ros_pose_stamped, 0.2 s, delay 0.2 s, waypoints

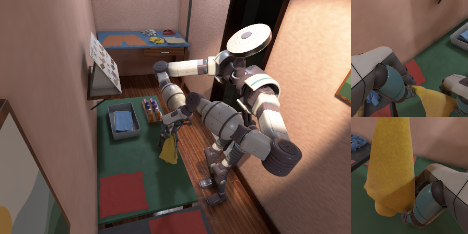R 563 153 106, 1 38 -93, 100 -1 0, 36, tips 21 29 153, 30 84 154, 6 86 154. L 592 222 316, 1 0 -100, -100 9 -1, 0, tips 21 -44 154, 32 -63 155, 6 -64 154. Base. Camera 861 1038 1110, -27 -74 -62, -96 29 7
right_pose: {position: {x: 0.5628, y: 0.1532, z: 0.1062}, orientation: {x: -0.696, y: -0.692, z: -0.137, w: 0.134}}
right_gripper: {position: 0.0358}
right_thumb: {thumb_x: 0.0211, thumb_y: 0.0289, thumb_z: 0.1533}
right_index: {index_x: 0.0300, index_y: 0.0838, index_z: 0.1543}
right_middle: {middle_x: 0.0061, middle_y: 0.0863, middle_z: 0.1540}
left_pose: {position: {x: 0.5919, y: 0.2217, z: 0.3161}, orientation: {x: -0.674, y: 0.739, z: -0.003, w: 0.003}}
left_gripper: {position: 0.0000}
left_thumb: {thumb_x: 0.0210, thumb_y: -0.0441, thumb_z: 0.1541}
left_index: {index_x: 0.0316, index_y: -0.0634, index_z: 0.1552}
left_middle: {middle_x: 0.0061, middle_y: -0.0636, middle_z: 0.1539}
base: {forward: 0.0000, left: 0.0000, turn_left: 0.000}

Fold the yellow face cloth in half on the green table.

right_pose: {position: {x: 0.5627, y: 0.1533, z: 0.1063}, orientation: {x: -0.701, y: -0.688, z: -0.136, w: 0.130}}
right_gripper: {position: 0.0223}
right_thumb: {thumb_x: 0.0214, thumb_y: 0.0368, thumb_z: 0.1534}
right_index: {index_x: 0.0300, index_y: 0.0773, index_z: 0.1543}
right_middle: {middle_x: 0.0061, middle_y: 0.0797, middle_z: 0.1540}
left_pose: {position: {x: 0.5918, y: 0.2217, z: 0.3162}, orientation: {x: -0.673, y: 0.739, z: -0.002, w: 0.002}}
left_thumb: {thumb_x: 0.0246, thumb_y: -0.0775, thumb_z: 0.1411}
left_index: {index_x: 0.0281, index_y: -0.0412, index_z: 0.1457}
left_middle: {middle_x: 0.0069, middle_y: -0.0551, middle_z: 0.1497}
base: {forward: 0.0000, left: 0.0001, turn_left: 0.000}
